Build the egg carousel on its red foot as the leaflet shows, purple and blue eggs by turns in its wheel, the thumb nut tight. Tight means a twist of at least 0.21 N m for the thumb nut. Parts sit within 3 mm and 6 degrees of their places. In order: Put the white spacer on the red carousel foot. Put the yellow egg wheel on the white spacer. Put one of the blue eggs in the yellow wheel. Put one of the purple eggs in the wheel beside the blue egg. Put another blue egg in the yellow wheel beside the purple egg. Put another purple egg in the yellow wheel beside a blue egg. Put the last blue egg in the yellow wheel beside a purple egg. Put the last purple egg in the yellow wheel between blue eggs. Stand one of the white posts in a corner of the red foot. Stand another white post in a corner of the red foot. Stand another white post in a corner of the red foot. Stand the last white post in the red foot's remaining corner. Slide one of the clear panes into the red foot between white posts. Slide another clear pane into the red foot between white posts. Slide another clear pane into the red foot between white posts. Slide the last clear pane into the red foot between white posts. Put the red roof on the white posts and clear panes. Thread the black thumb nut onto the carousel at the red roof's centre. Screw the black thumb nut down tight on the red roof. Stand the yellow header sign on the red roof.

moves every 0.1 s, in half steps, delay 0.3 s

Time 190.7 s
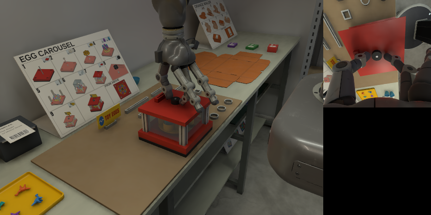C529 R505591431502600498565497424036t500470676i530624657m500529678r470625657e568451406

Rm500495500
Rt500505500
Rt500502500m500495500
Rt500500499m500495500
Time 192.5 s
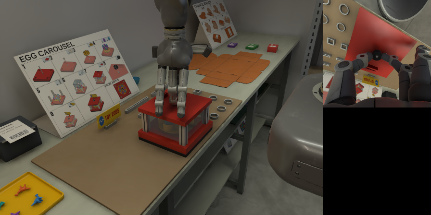C529 R505591431499600498470497405023t500476675i530607671m500522677r470603672e562448400

R500500500500610500500
R500500498500610500500i500498501r500498500
R500498498500610500500i500498501r500497501
R500498500500610500500
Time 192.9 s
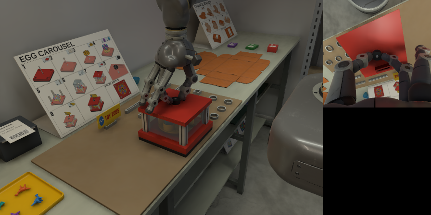C529 R505591431497600499409497459023t500476675i530605672m500522677r470597676e557445394

R500500500500608500500
R500500500500608500500
R500498500500610500500
R500500500500610500500
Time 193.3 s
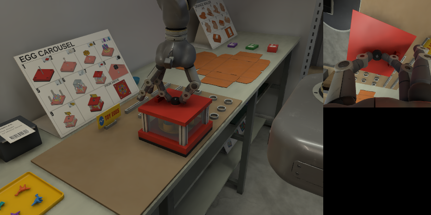C529 R505591431498600501409497542023t500476675i530602674m500522677r470595676e550444388

R500500500500608500500e477502479
R500498500500608500500
R500500500500610500500
R500500500500610500500
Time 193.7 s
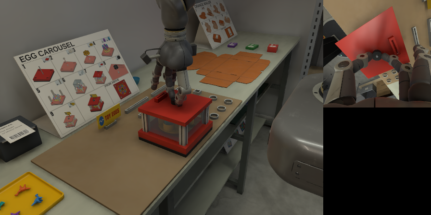C529 R505591431499600502471498596023t500476675i530602674m500522677r470595676e544444383

R500500500500608498500
R502500500500610498500
R502500500502610500500
R502500500502610500500
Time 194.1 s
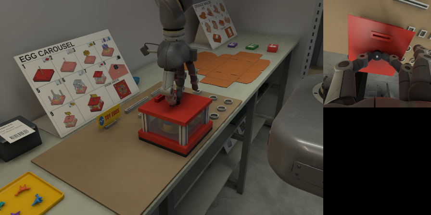C529 R505591431501600502552498585023t500476675i530602674m500522677r470595676e538445378

R502500500500608500500
R502500500500608500500e473510482
R502500500500608498500
R502500500500608498500
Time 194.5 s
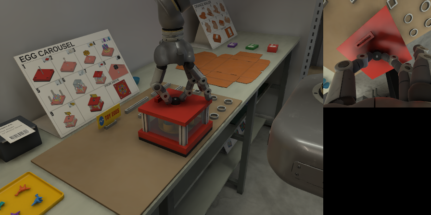C529 R505591431502600500599498517023t500476675i530602674m500522677r470595676e531447373

R502500500500600500500
R502500500500586500500
R502500500500562500500
R502500500500540500500
